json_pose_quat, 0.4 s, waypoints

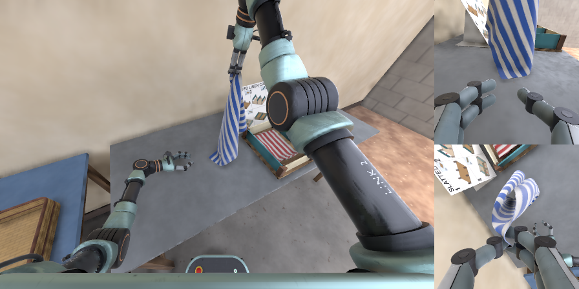R 695 -59 502, 24 14 -96, -97 3 -24, 0, tips 0 -1 143, 12 0 146, -12 2 146. L 598 152 71, 45 -84 -31, -88 -47 0, 29, tips 0 24 145, 12 -23 146, -12 -23 147. Base. Head 0 48. Camera 131 0 717, 67 0 -74, 0 -100 0
{"right": {"position": [0.695, -0.059, 0.502], "rotation": [0.136, -0.695, 0.706, -0.034], "gripper": 0.000, "thumb": [0.000, -0.001, 0.143], "index": [0.012, 0.000, 0.146], "middle": [-0.012, 0.002, 0.146]}, "left": {"position": [0.598, 0.152, 0.071], "rotation": [0.304, 0.694, -0.415, 0.504], "gripper": 0.029, "thumb": [0.000, 0.024, 0.145], "index": [0.012, -0.023, 0.146], "middle": [-0.012, -0.023, 0.147]}, "base": [0.000, 0.000, 0.000], "head": [-0.001, 0.838]}

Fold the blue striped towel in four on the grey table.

{"right": {"rotation": [0.136, -0.695, 0.705, -0.034], "thumb": [0.000, 0.022, 0.127], "index": [0.012, -0.021, 0.132], "middle": [-0.012, -0.021, 0.133]}, "left": {"index": [0.012, -0.022, 0.146], "middle": [-0.012, -0.022, 0.147]}}
